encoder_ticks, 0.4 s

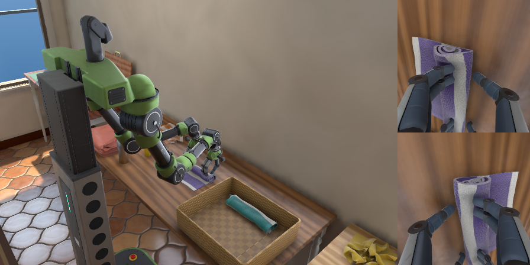R joints -16 20 81 -6 -81 -164, 566 -83 827, -33 0 -94, -94 1 33, 33, tips 0 -25 145, 12 25 146, -12 25 146. L joints -17 20 81 -6 -81 -163, 561 73 827, -33 0 -94, 94 0 -33, 33, tips 0 25 146, 12 -25 147, -12 -24 146. Torso joints 629. Base. Camera -475 -1191 1920, 57 66 -48, 76 -65 1
1868,2281,2965,1981,1127,181,33,0,-25,145,12,25,146,-12,25,146,1856,2277,2971,1982,1123,192,33,0,25,146,12,-25,147,-12,-24,146,629,0,0,2048

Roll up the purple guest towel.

1868,2282,2962,1983,1120,181,21,0,-19,145,12,20,146,-12,19,147,1855,2274,2971,1980,1119,192,21,0,18,146,12,-19,147,-12,-19,147,629,0,0,2048
